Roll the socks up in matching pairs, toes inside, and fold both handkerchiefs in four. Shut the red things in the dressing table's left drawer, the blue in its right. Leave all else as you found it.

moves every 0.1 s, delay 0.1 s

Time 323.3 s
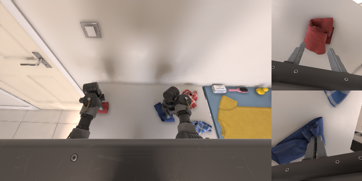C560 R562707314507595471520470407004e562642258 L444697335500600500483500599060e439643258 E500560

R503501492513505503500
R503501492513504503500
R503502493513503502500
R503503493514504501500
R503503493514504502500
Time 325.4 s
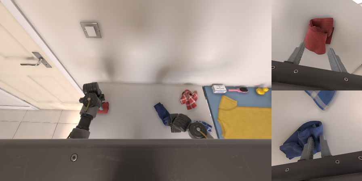C560 R565711305499597524505524403027e603638228 L444697335500600500483500599060e439643258 E500560

hold
hold
R500498499500500500503
R500495499500500499510
R499492499500499499500
R499490499500498500505
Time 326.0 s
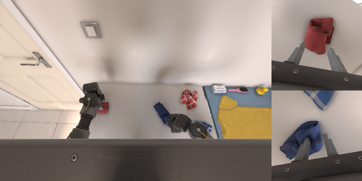C560 R565709305499597524505524403036e602638227 L444697335500600500483500599060e439643258 E500560

R499489499500497500500
R500489500500496500503
R500491500500496500500
R501494500500497500500
R500497500
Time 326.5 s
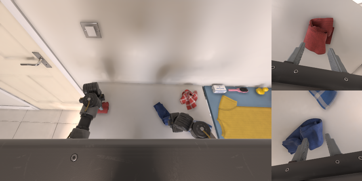C560 R565704305498597524511524404044e599639225 L444697335500600500483500599060e439643258 E500560

R500499500
hold
hold
R496503501500498500506
R492507502501496501508
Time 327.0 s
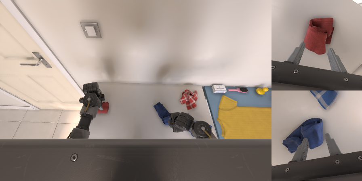C560 R564704305497597524512524404048e599639226 L444697335500600500483500599060e439643258 E500560

R494510502
R498511501501498500500
R500511500
R500511500
R500507500
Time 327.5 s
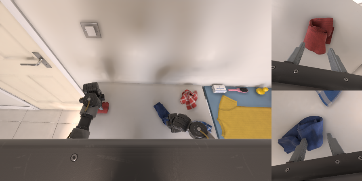C560 R563711305496597525516526405052e604638229 L444697335500600500483500599060e439643258 E500560

R500502500
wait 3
R500501500
R500503500
R500503500
R500503500
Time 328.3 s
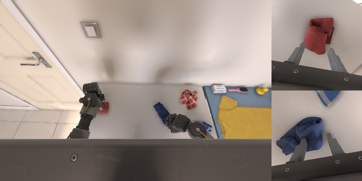C560 R563711305496597525515526405052e604637229 L444697335500600500483500599060e439643258 E500560

R500503500
R500503500
R500503500
R500503500
R500504500
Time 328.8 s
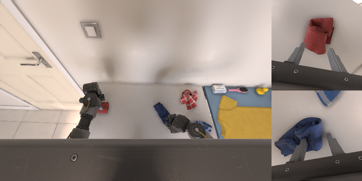C560 R563713305496597525516526405052e605637230 L444697335500600500483500599060e439643258 E500560

R500504500
R500500500
hold
hold
hold
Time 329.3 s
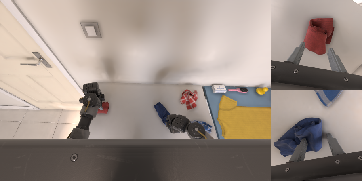C560 R563713305496597525516526405052e605637230 L444697335500600500483500599060e439643258 E500560

hold
hold
R500500501501501501494
R500500502503501501488
R499500503504500501500
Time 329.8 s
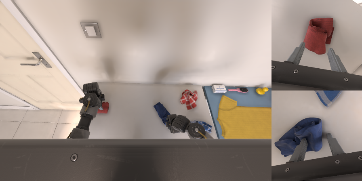C560 R563713306495596527515528405052e606637230 L444697335500600500483500599060e439643258 E500560

R499500504504500501482
R499501504505500501500
R500501504506500501495
R500500503506500501500
R499500503506500501496
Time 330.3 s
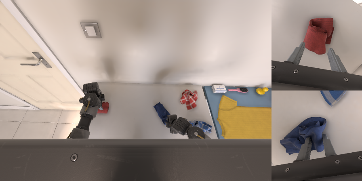C560 R562713308494593537514538409026e609635229 L444697335500600500483500599060e439643258 E500560

R499500503507500501500
R500500502508500501495
R500500502508500501500
R500500502509500501497
R500500503509500501500
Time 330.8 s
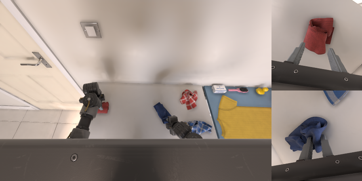C560 R562713309492587549513550414019e611634226 L444697335500600500483500599060e439643258 E500560

R499500502509500501497
R499500501506500501500
hold
hold
R500501501500500500492
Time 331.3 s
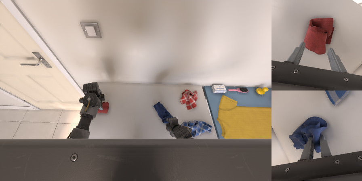C560 R562713310491582557513557419012e610634224 L444697335500600500483500599060e439643258 E500560

R500501501500500500492
R500500500500500500495
R500500500500500500495
R500501500499500500495
R500501500499500500495
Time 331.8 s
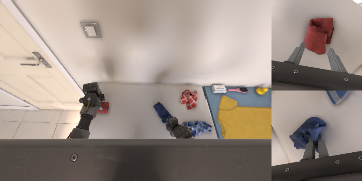C560 R562713310491582557513557419009e610634224 L444697335500600500483500599060e439643258 E500560

R500501500500500500495
hold
hold
hold
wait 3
R500500499496500499500
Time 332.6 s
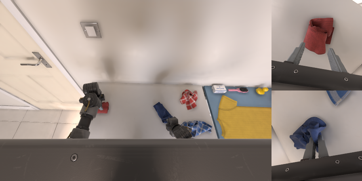C560 R562713310491582557513557419009e610634224 L444697335500600500483500599060e439643258 E500560

R500499499493500499500
R500497500489499498500
R500496501486498498500
R500496501485498498500
R499495501485498497500
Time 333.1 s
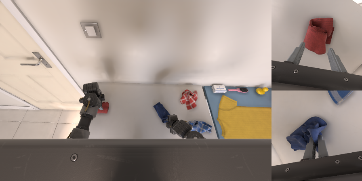C560 R562711310493591540516541410008e611635230 L444697335500600500483500599060e439643258 E500560

R499495500485498497500
R500496500485498497500
R501498500485498497500
R501498501485498496500
R500498501485498496500
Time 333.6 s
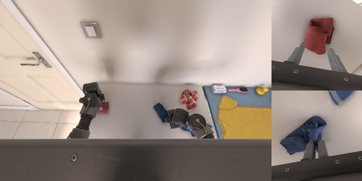C560 R562709310498599513521513403008e594641238 L444697335500600500483500599060e439643258 E500560

R499498501485498496500
R499498500485497496500
R498499499485497496500e443500524
R498499499485497496500
R499498499485498495500e474496521
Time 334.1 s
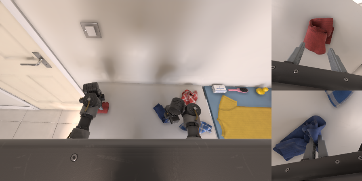C560 R562708310503599489526489404008e565644251 L444697335500600500483500599060e439643258 E500560

R499497500485497495500
R499498500485497496500
R499498501486498496500
R499498501486498496500
R499498501486497496500e503494522
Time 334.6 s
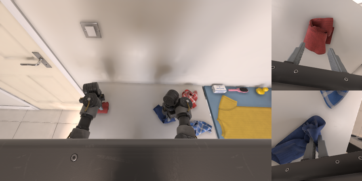C560 R562707311512591461528459413008e559641263 L444697335500600500483500599060e439643258 E500560

R499499501486497495500e509496517
R500500501486498495500e512497514
R500500501487498495500e512496514
R499500501487498495500e509494518
R499501501487498495500e505491524
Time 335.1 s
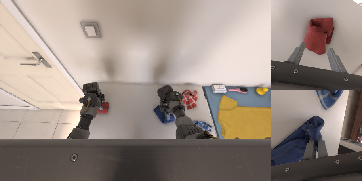C560 R561707311521579442527438426008e564638273 L444697335500600500483500599060e439643258 E500560

R499501503487498495500
R498501504488498495500
R496501507491498497500
R496502509495498498500
R495502509499497500500
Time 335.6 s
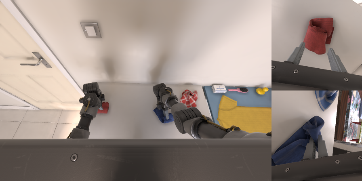C560 R560708314529564429525423441008e561628291 L444697335500600500483500599060e439643258 E500560

R496502508
R498501505
hold
hold
hold
R499500502501499500500
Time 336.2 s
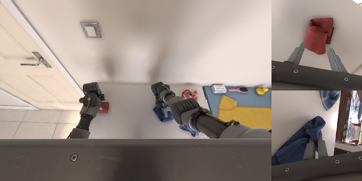C560 R559709316530565430526424440008e559624296 L444697335500600500483500599060e439643258 E500560

R498500504502499500500
R497501505502499501500
R497501505502500501500
R497500506502500501500
R497500506503500501500
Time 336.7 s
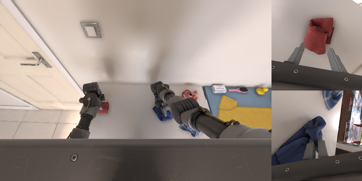C560 R558709318530568433527426438008e558624297 L444697335500600500483500599060e439643258 E500560

hold
hold
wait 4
R500500500
R500500500500500500510
R500501501500500500505
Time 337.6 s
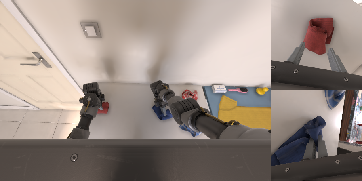C560 R557709320530569434528428437008e558624296 L444697335500600500483500599060e439643258 E500560

R499501501500500500510
R499501502
R499502502500500500505
hold
R500501501
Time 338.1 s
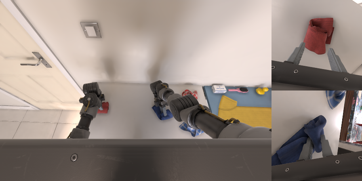C560 R557710320530569434528428437021e557621300 L444697335500600500483500599060e439643258 E500560

hold
hold
hold
hold
R499499502501500501500
R498497504501500501504
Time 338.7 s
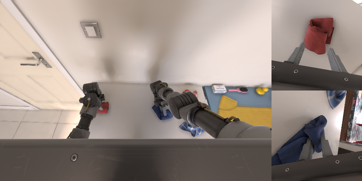C560 R557710321529570435528428436021e557621300 L444697335500600500483500599060e439643258 E500560

R498496505502500501500
R497495506503500501507
R497497506504500502500
R496498508506500503503
R496499508508500504500
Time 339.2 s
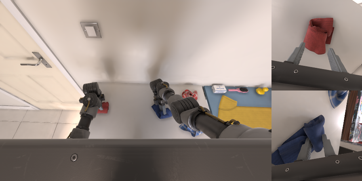C560 R555708324527574438530433433031e559625295 L444697335500600500483500599060e439643258 E500560

R496500508509500504500
R497501507509500504500
R497502507509500504504
R497503506510500504500
R497503506510500505500
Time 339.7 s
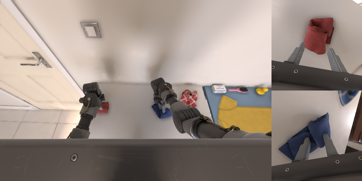C560 R553708328522585452535447422035e562632285 L444697335500600500483500599060e439643258 E500560

R497503505509500505500
R497503505509500504500
R497503505510500504500
R498503504510500504503
R498502504510500505500
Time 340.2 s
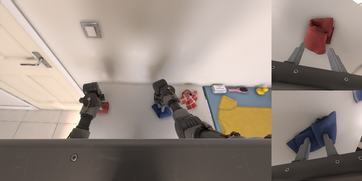C560 R552710331514594468538465415035e564637276 L444697335500600500483500599060e439643258 E500560

R498502504509500505500
R499502503507500504500
R499502502506500502500
hold
R500500500
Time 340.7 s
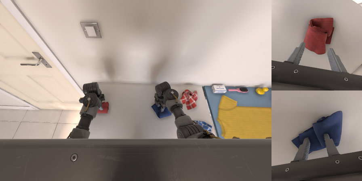C560 R551711333508598481540479411038e566639270 L444697335500600500483500599060e439643258 E500560

hold
hold
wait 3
R500497500501500501500
R500493500503500502505
R500490499505501503500
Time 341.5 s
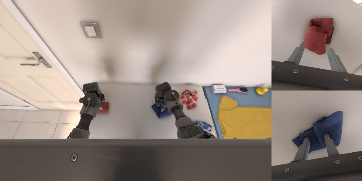C560 R551709332507598483540482410038e566640268 L444697335500600500483500599060e439643258 E500560

R500489499507501503507
R501490496508501503500
R503490493509502504500
R505492490509502504500
R505493489509502504504
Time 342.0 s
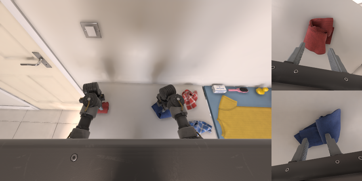C560 R552704330500600498538498408045e566643255 L444697335500600500483500599060e439643258 E500560

R506496489509502503500
R505498489509502503500
R505499489509502504500
R505499489509502504503e498501468
R504499491508502503500e497500473
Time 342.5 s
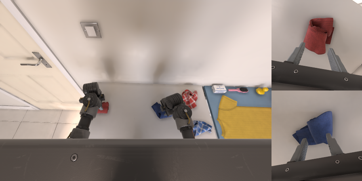C560 R555703324494599514534516407052e567644239 L444697335500600500483500599060e439643258 E500560

R503499493505501501500e499500482
R501500496503500501500e500500491
R500500499501500500500e501500497
Re501500500
hold
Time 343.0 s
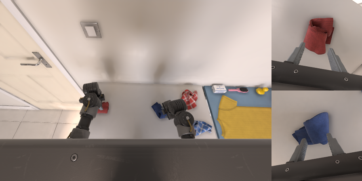C560 R556702322493598519533521408052e567644234 L444697335500600500483500599060e439643258 E500560

hold
R501502497502501501500
R502503494505502502500
R503505492508502503500
R503508492509502503500
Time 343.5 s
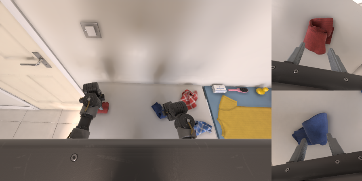C560 R556703320491596526531527409052e566644229 L444697335500600500483500599060e439643258 E500560

R502511495506502502500
R501514499
R500513501
R500511501
R500506499
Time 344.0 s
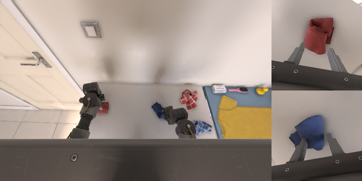C560 R557710319490595531529533410052e568644226 L444697335500600500483500599060e439643258 E500560

hold
R500500499
hold
hold
R500501500
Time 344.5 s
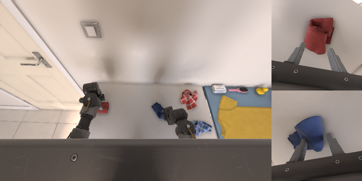C560 R557710319490594531529533410052e568644226 L444697335500600500483500599060e439643258 E500560

R500503500
R500504500
R500503500
R500503500
R500503500
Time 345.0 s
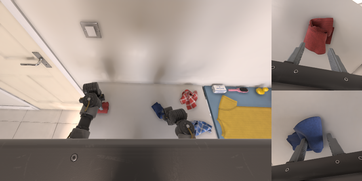C560 R557712319490595531529533410052e569644226 L444697335500600500483500599060e439643258 E500560

R500504500
R500504500
R500500500
hold
hold
